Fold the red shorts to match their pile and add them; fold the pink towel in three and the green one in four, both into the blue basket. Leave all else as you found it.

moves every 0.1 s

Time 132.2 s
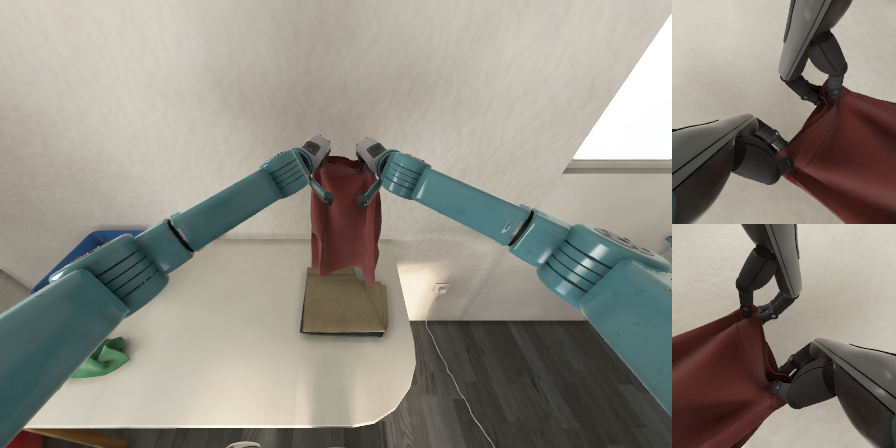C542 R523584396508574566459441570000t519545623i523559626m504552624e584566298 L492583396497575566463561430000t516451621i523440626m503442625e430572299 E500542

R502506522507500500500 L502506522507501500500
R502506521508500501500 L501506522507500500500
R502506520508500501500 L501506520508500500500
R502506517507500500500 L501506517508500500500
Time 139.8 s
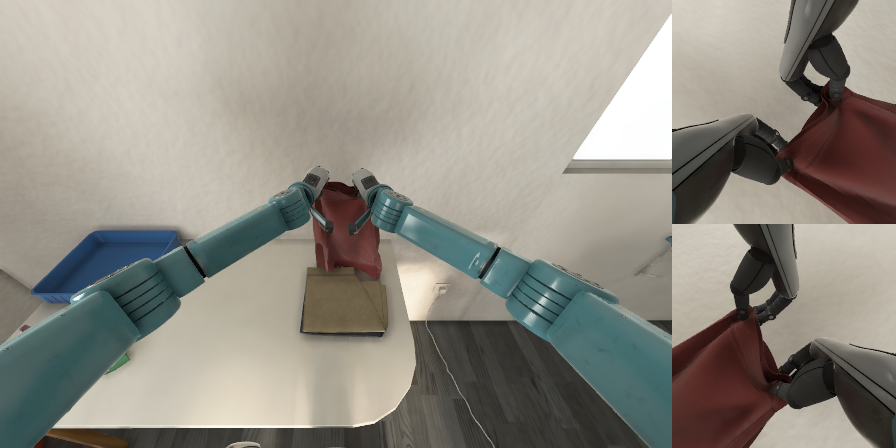C542 R521605394507577563466443575000t519545623i523559626m504552624e578579294 L490603394497578563466558426000t516451621i523440626m503442625e430580295 E500542

R494501472493500500500 L493501472493500500500
R494501474493500499500e510498498 L494501474493500500500
R495501476493500499500 L495501476493500500500
R495501478493500500500 L496502478493500500500
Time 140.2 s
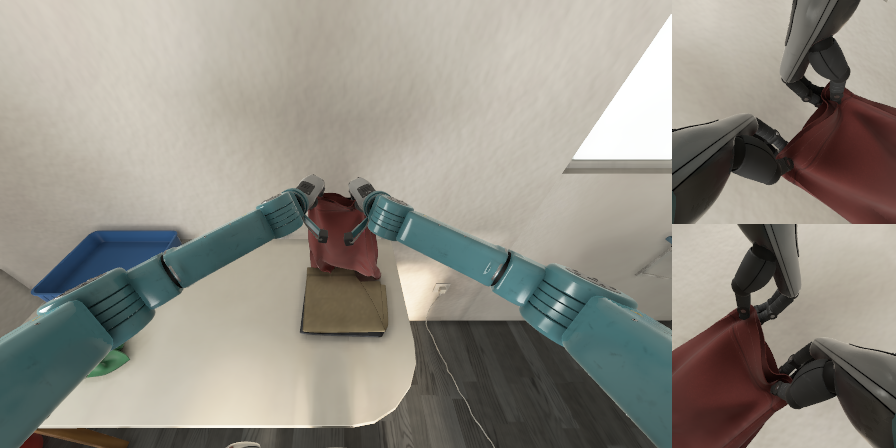C542 R518606382508583555466450580000t519545623i523559626m504552624e582580292 L487604382497583555466551421000t516451621i523440626m503442625e422581292 E500542

R496503479493500500500 L496503479493500500500
R496503479493500500500 L496502480493500500500
R496503480493500500500 L496502480493500500500
R496502481493500500500 L496503481493500500500
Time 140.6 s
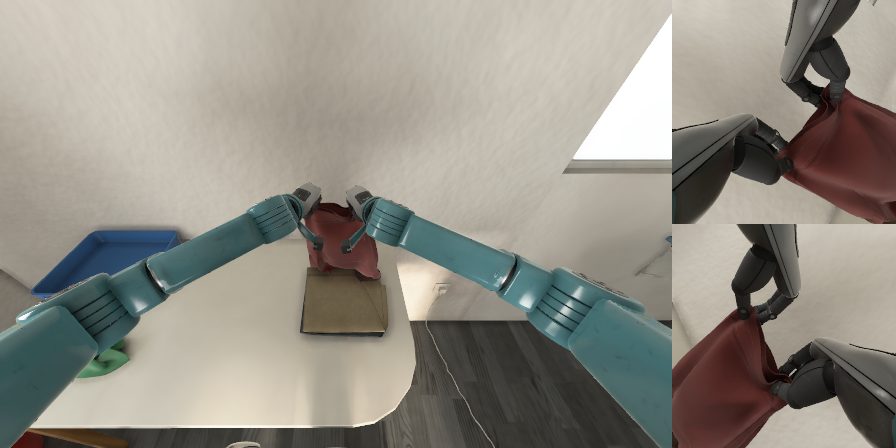C542 R517607373507588547466458584000t519545623i523559626m504552624e584580291 L486606373497588547466543416000t516451621i523440626m503442625e418582290 E500542

R496502481493500500500 L496503481493500500500
R496503482493500500500 L496503482493500500500
R497504483493501500500e501498501 L497503483493500500500
R497504484493501500500 L498503484493500500500
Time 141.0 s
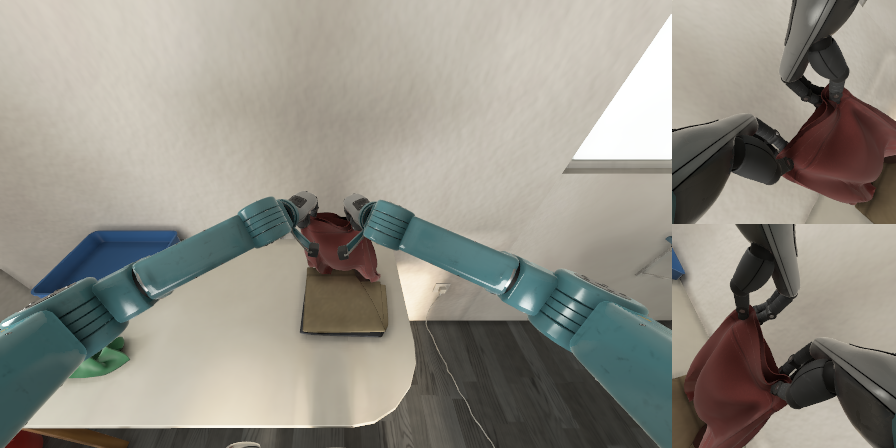C542 R515609365507592538466467588000t519545623i523559626m504552624e584581291 L484607365497593538466535413000t516451621i523440626m503442625e415582289 E500542

R499502490 L498502490
hold
hold
hold
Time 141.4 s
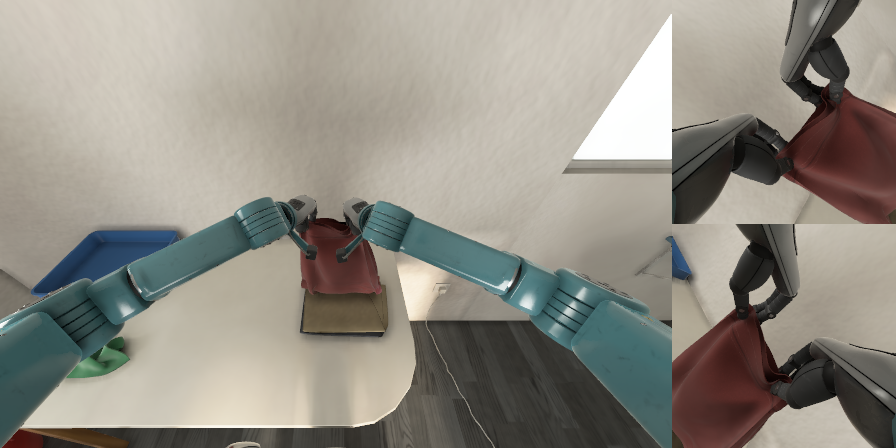C542 R515610363507594534467470589000t519545623i523559626m504552624e585580291 L484608363497594534466531412000t516451621i523440626m503442625e414582288 E500542

hold
hold
hold
hold
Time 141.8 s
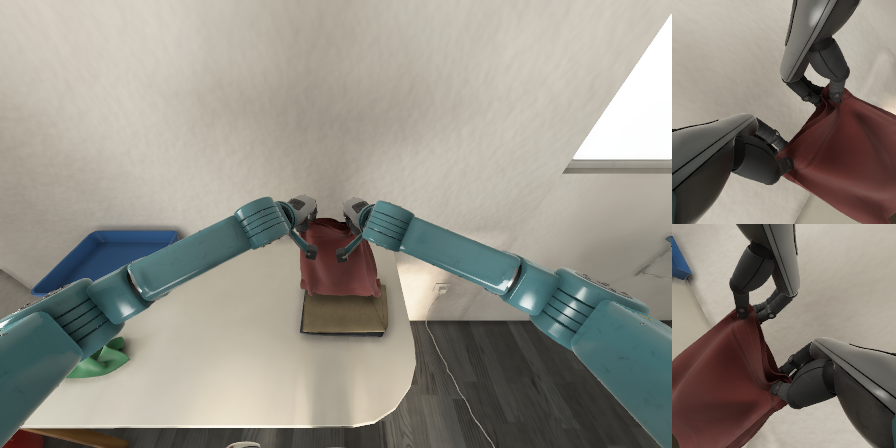C542 R515610363507594534467470589000t519545623i523559626m504552624e585580291 L484608363497594534466531411000t516451621i523440626m503442625e414582288 E500542

hold
hold
hold
hold
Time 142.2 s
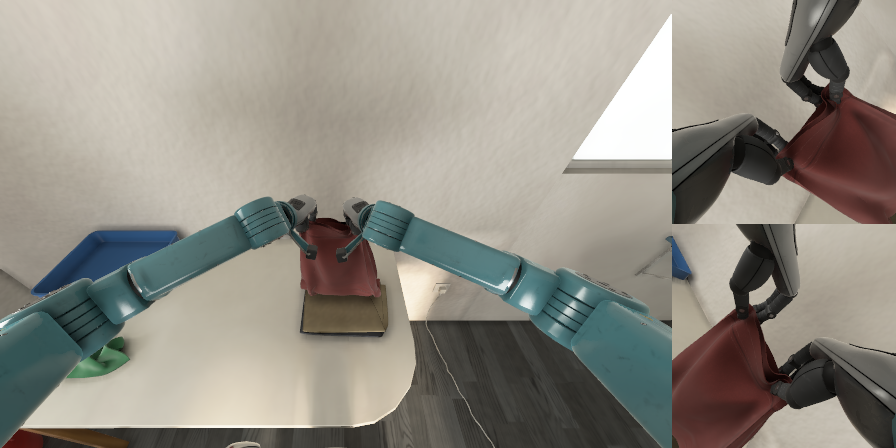C542 R515610363507594534467470589000t519545623i523559626m504552624e585580291 L484608363497594534466531412000t516451621i523440626m503442625e414582288 E500542

hold
hold
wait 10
R500509493499500500500 L500509493499500500500
R500518487498500500500 L500519486498500500500
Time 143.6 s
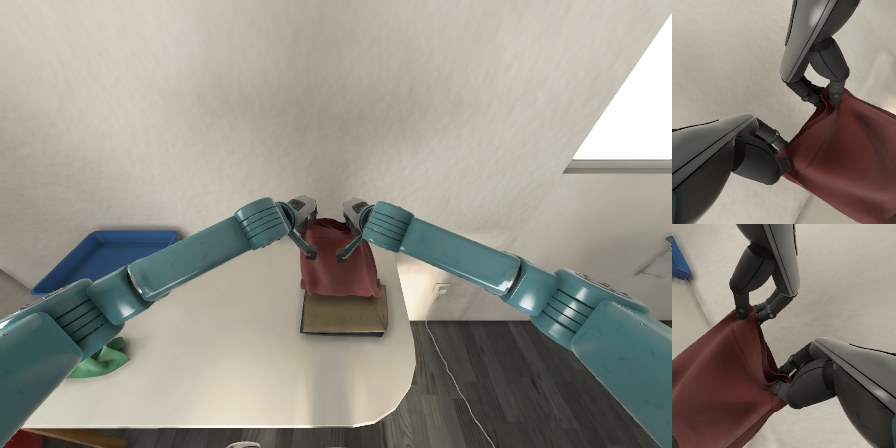C542 R515611362507594534467470589000t519545623i523559626m504552624e585581291 L484609362497594534466531411000t516451621i523440626m503442625e413583288 E500542

R500523483497500500500 L500523483497500500500
R499522484 L500522484
R500523485498500500500 L500523485498500500500e496507492
R500522486497500500500 L500523486497500500500
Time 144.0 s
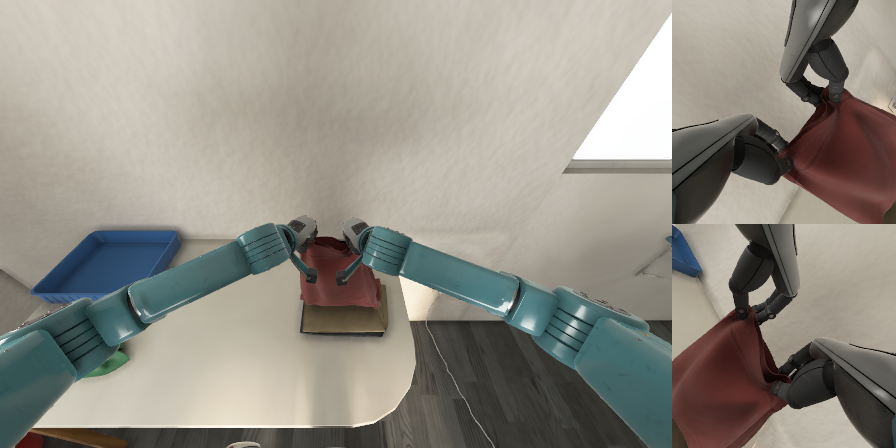C542 R515621355507595531467473590000t519545623i523559626m504552624e586586287 L484619355497595531466528410000t516451621i523440626m503442625e412587284 E500542

R500522487497500500500 L500522487497500500500
R500522487497500500500 L500522488497500500500
R500521488 L500522488
R500521489498500500500e501506494 L500522488498500500500
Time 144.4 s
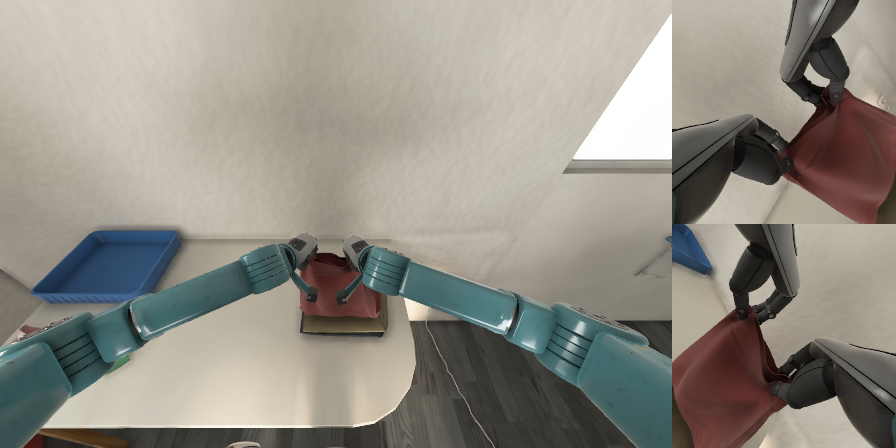C542 R515630350507596527467477591000t519545623i523559626m504552624e586590283 L484629350497596527466525409000t516451621i523440626m503442625e411591280 E500542

R500521489498500500500e501505495 L500522489498500500500
R500521490498500500500 L500522490498500500500
R500521490498500500500 L500522490498500500500
R500520490498500500500 L500522490498500500500
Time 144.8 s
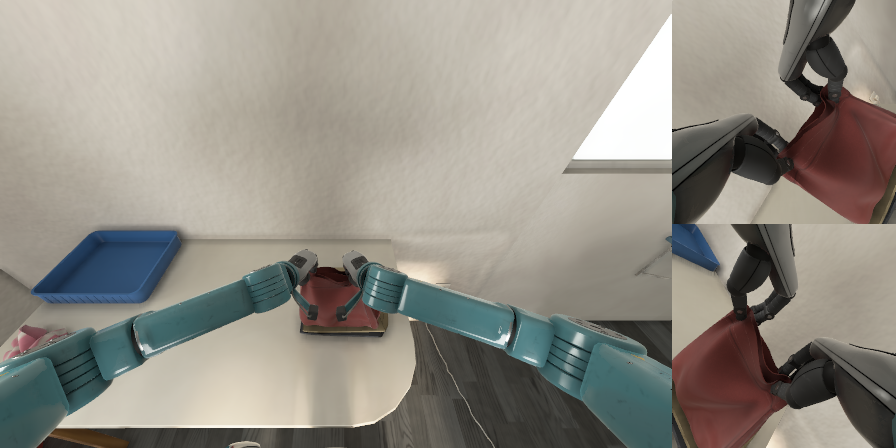C542 R515639345507597524467479592000t519545623i523559626m504552624e587593280 L483638345497597525466522409000t516451621i523440626m503442625e411594276 E500542

R500520491498500500500 L501521491498501500500
R500520492498500500500 L501521492498501500500
R500519492498500500500 L500521493498500500500
R500518493498500500500 L500520493498500500500
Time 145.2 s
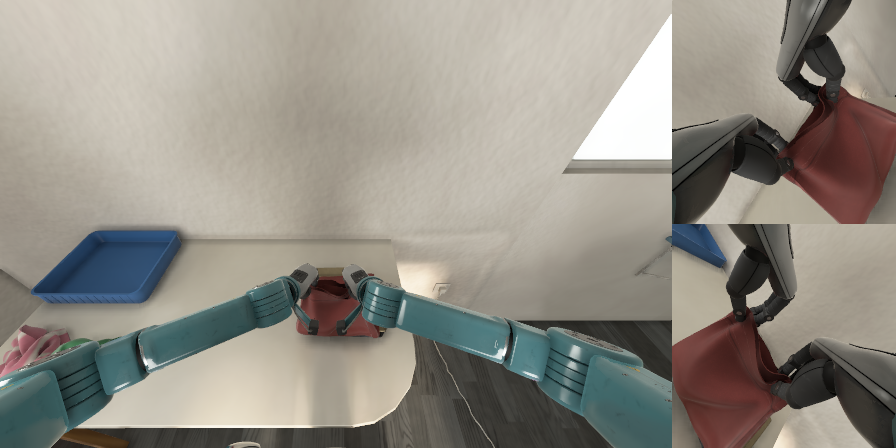C542 R515648341507597521466482592000t519545623i523559626m504552624e586596277 L484647342497598522465520408000t516451621i523440626m503442625e412597273 E500542

R500511496 L499513495
hold
hold
hold
hold
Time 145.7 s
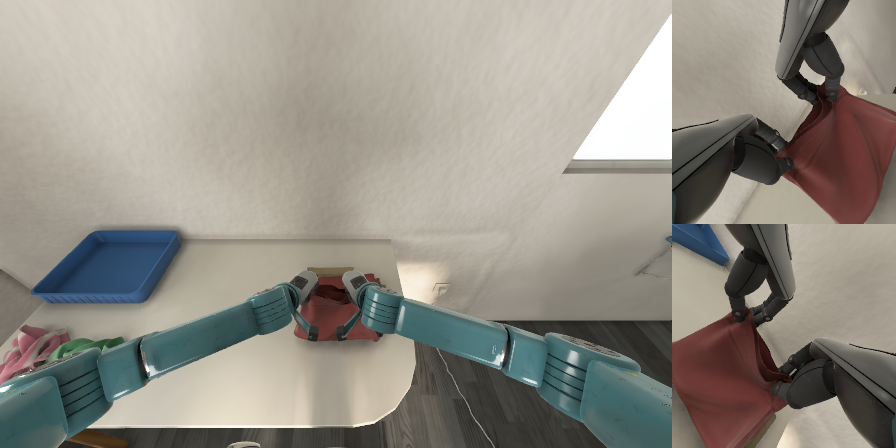C542 R515650340507598521466483593000t519545623i523559626m504552624e585597276 L484650340497598521465519408000t516451621i523440626m503442625e412598272 E500542

hold
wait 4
Re502501503 Le499501504
Re502503504 L500499500e498503505
Re502506503 Le498505504
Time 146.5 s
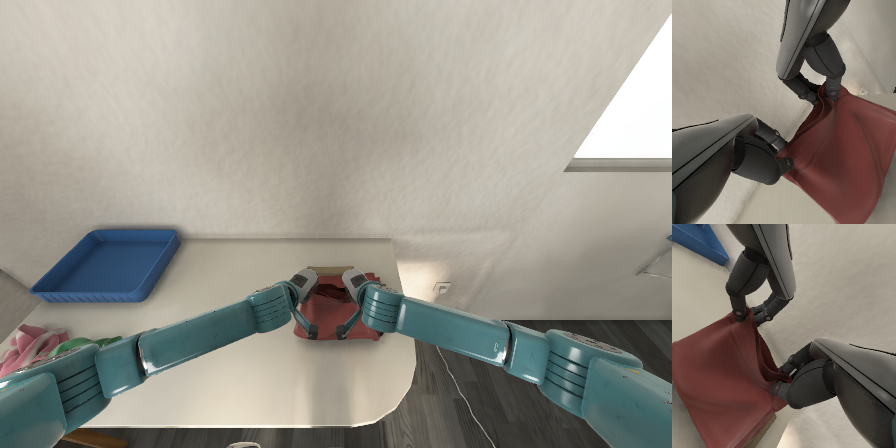C542 R514649340507598521466483593000t519545623i523559626m504552624e586596277 L483648340497598521465519408000t516451621i523440626m503442625e412597273 E500542

Re502506503 L501499500e499506503
Re502507503 Le499508503
R500499500e502508503 Le498509504
Re503510504 Le498510504
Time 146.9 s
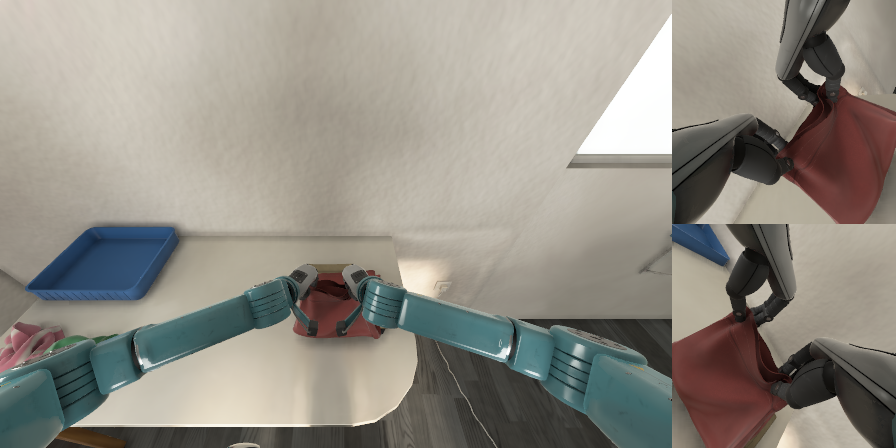C542 R514644340507598521466483593000t519545623i523559626m504552624e587594278 L484644340497598521465519408000t516451621i523440626m503442625e411595274 E500542

Re503510504 Le498511505
Re503511505 Le497511505
Re502512505 Le497512506
R500499500e502513506 Le498513506
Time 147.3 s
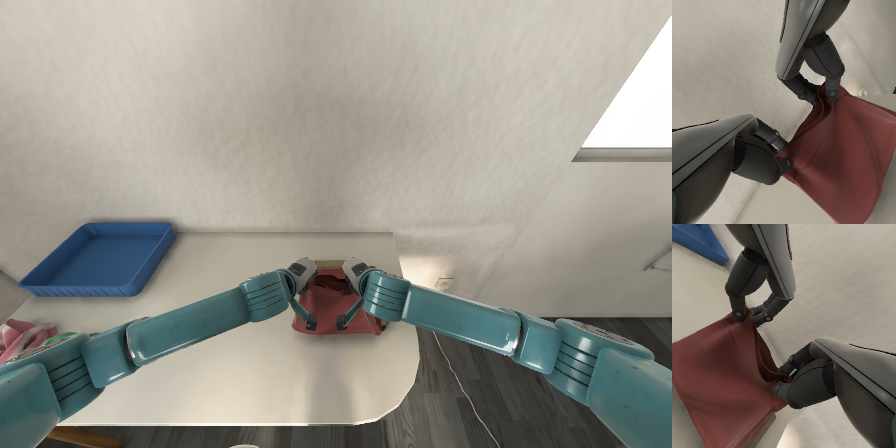C542 R515637339507598521467483593000t519545623i523559626m504552624e588592279 L484636339497598521465519408000t516451621i523440626m503442625e410593275 E500542

Re502514506 Le498514506
R500499500e502514507 L500499500e498514507
Re501515507 Le498515508
Re501515508 Le499515508
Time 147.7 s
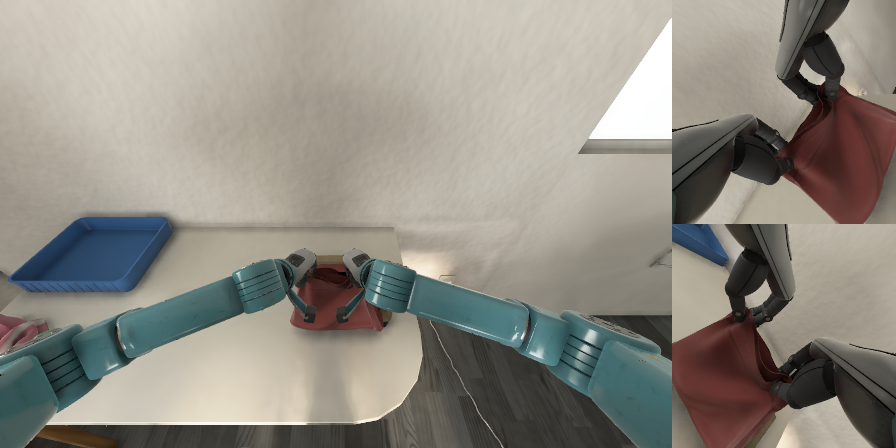C542 R514628338507598521467483593000t519545623i523559626m504552624e589590281 L484628338497598521465519408000t516451621i523440626m503442625e409591277 E500542

Re501515508 Le499515508
Re500515508 Le500515508
Re500515508 Le500515509
Re499515509 Le500515509
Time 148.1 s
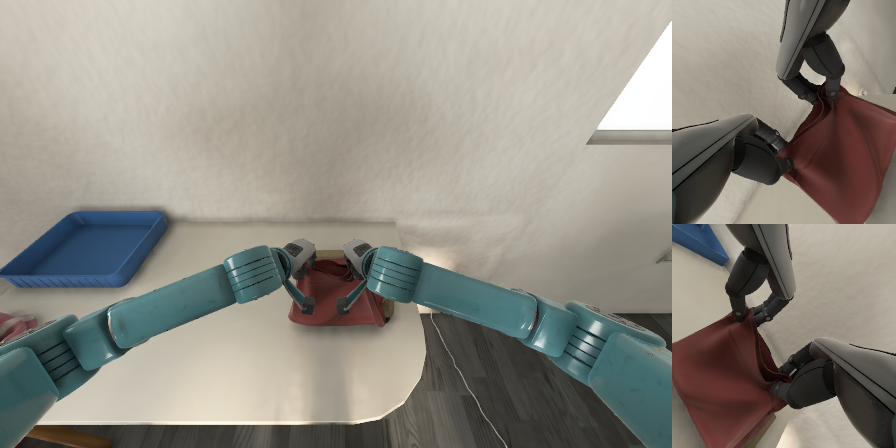C542 R515619337507598521466483593000t519545623i523559626m504552624e589587283 L484618337497598521465519408000t516451621i523440626m503442625e408588279 E500542

Re499515509 Le501515510
Re499515509 Le501515510
Re498514510 Le502515510
Re498514510 Le502515510
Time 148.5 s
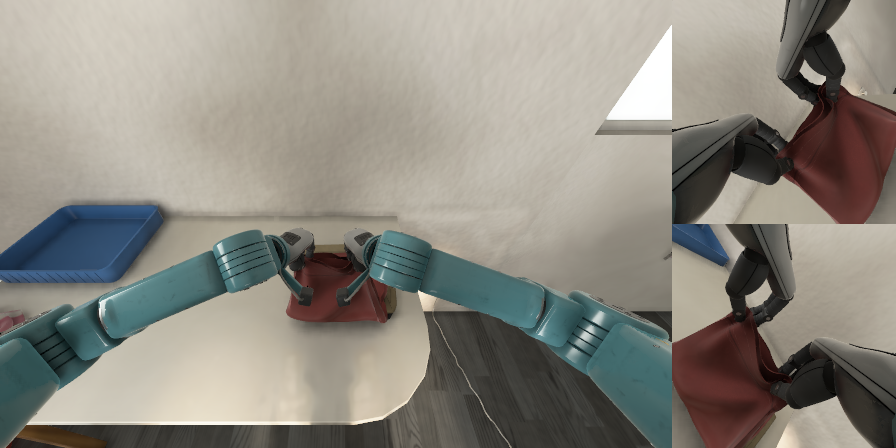C542 R515609335507598521467483593000t519545623i523559626m504552624e589584285 L484609335497598521465519408000t516451621i523440626m503442625e409585281 E500542

Re497514510 Le502514511
Re497514510 Le503514511
Re497513511 Le503514511
Re496513511 Le503514512
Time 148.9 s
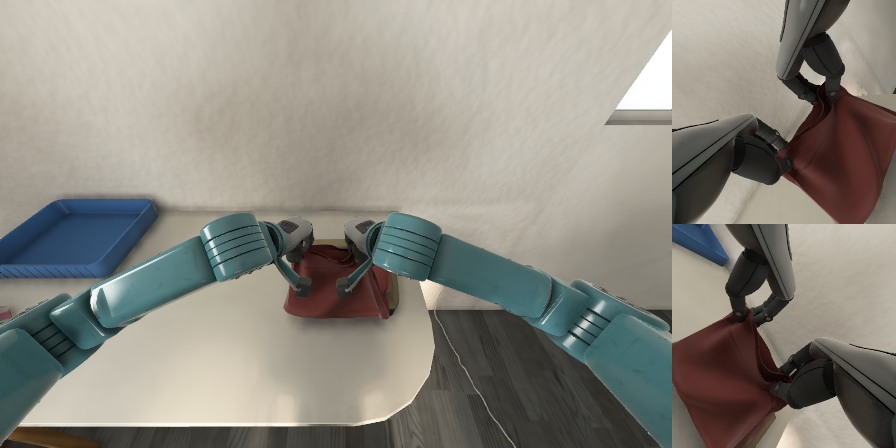C542 R514600333507598521466483593000t519545623i523559626m504552624e588581287 L484600333497598521465519408000t516451621i523440626m503442625e409582283 E500542

Re496514511 Le503513512
Re496513511 Le504513512
Re495512511 Le504513512
R500500500e495512512 Le505512513
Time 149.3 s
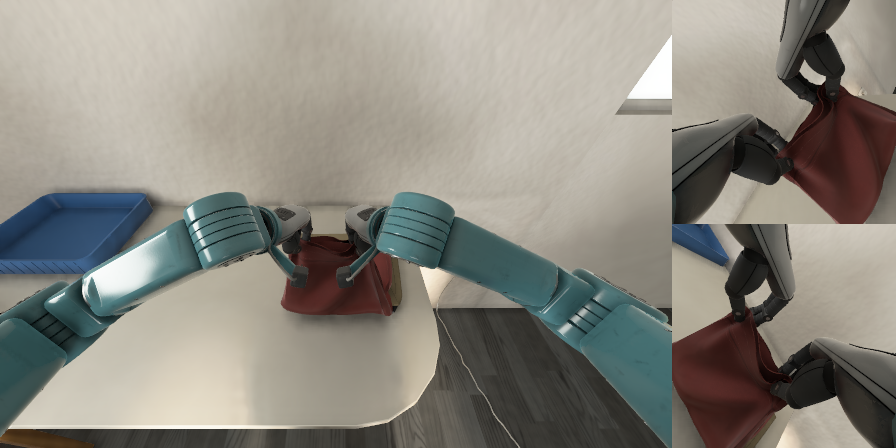C542 R514591331507598521467483593000t519545623i523559626m504552624e586578289 L484591331497598521465519408000t516451621i523440626m503442625e411579286 E500542

Re495512512 L500500500e505512514
Re494512513 Le505512514
Re494510511 L500501500e505510512
Re495508509 Le505508509
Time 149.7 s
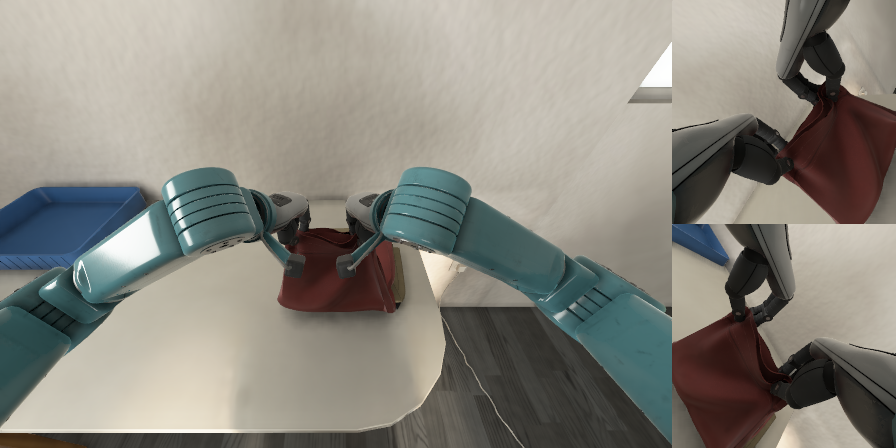C542 R514583328507598521467483593000t519545623i523559626m504552624e584574291 L484583328497598521465519408000t516451621i523440626m503442625e413576288 E500542

Re496506507 Le504507508
Re497506506 Le504506507
R500501500e497506505 Le503505506
Re497504504
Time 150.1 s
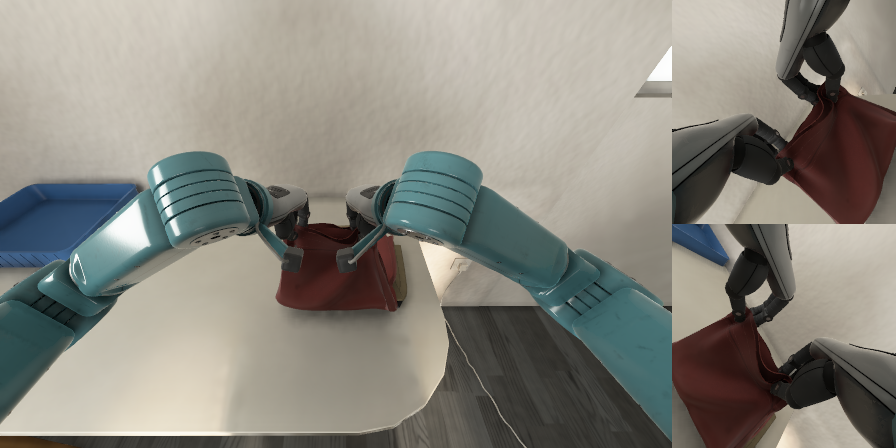C542 R514579326507598521467483593000t519545623i523559626m504552624e583573292 L484579326497598521465519408000t516451621i523440626m503442625e414574290 E500542

R500501500 L500501500
Re499502503 Le502503503
hold
hold
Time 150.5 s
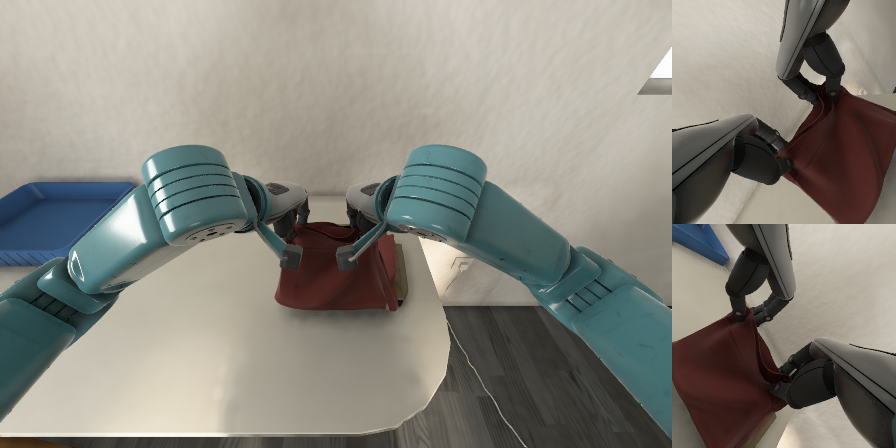C542 R515577326507598521466483593000t519545623i523559626m504552624e582572293 L484577326497598521465519408000t516451621i523440626m503442625e415574290 E500542

hold
hold
hold
hold
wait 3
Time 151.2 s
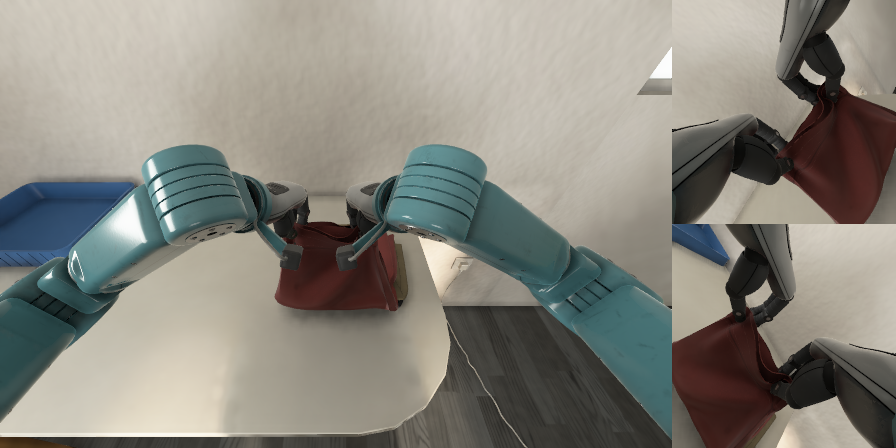C542 R514577326507598521467483593000t519545623i523559626m504552624e582572293 L484577326497598521465519408000t516451621i523440626m503442625e415574290 E500542

R500500502 L500500502
R500500509 L499500509
R500500517501500499500 L499501517501500500500
R500501521 L499501521
